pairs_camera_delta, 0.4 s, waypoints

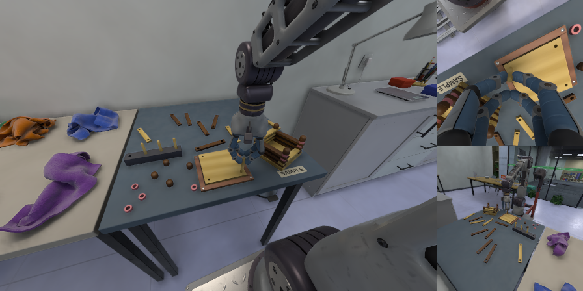R 79 32 449, 0 78 63, -98 -11 13, 4, tips 18 -10 146, 18 11 146, -18 5 146, -18 -5 146. Base. Head -20 39. Camera 375, 0 -78 -63

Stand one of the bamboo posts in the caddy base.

position x=+0 y=+0 z=+0 rotation rx=+0.5 ry=+0.1 rz=-0.3 grip=+2 thumb thumb_x=+0 thumb_y=-1 thumb_z=+0 index index_x=+0 index_y=+1 index_z=+0 middle middle_x=+0 middle_y=+1 middle_z=+0 ring ring_x=+0 ring_y=-1 ring_z=+0 | base forward=+0 left=+0 turn_left=+0.0
